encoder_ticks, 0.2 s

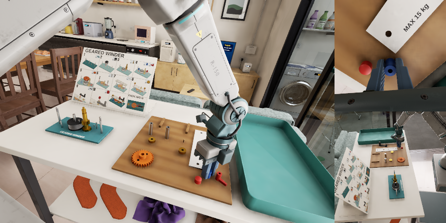R joints 29 45 -11 97 13 39 -102, 491 -327 24, 0 0 -100, 82 -58 0, 17. Torso joints 525. Camera 100 -329 406, 82 33 -46, 42 -90 10
2378,2564,1919,3150,2196,2493,887,17,525

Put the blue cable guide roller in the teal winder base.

2376,2547,1916,3154,2192,2506,890,9,525
